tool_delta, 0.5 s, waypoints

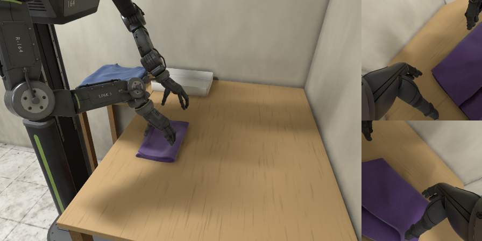R -74 548 750, -9 100 2, 98 10 -20, 81, tips 12 -11 103, 17 89 104, 3 90 105, -11 90 103, -24 88 86. L -26 537 959, 0 100 0, -95 0 31, 81, tips 13 11 103, 18 -85 105, 3 -90 105, -10 -90 102, -24 -88 86. Base. Camera 612, 0 54 84, 100 0 0

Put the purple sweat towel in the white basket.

R483495496493500501500t500500500i500499500m500500500r500500500l500500500 L544496503500500497500t500500500i500497499m500500500r500500500l500500500 B500500500
